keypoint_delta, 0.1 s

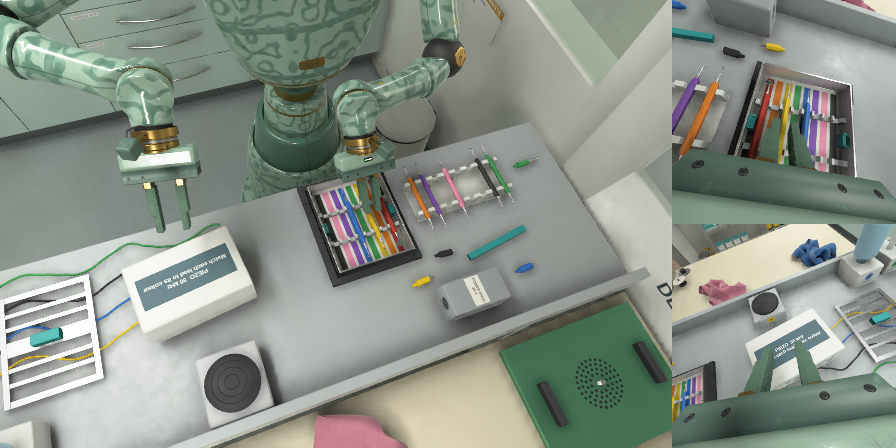R -225 682 320, 13 67 -73, -99 0 -17, 30. L 122 835 442, 22 74 -64, -94 -1 -34, 12. Base. Camera 1760, 5 90 43, 100 -6 0

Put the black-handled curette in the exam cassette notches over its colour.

R500500500500500500500500500 L515480507501500500501500500
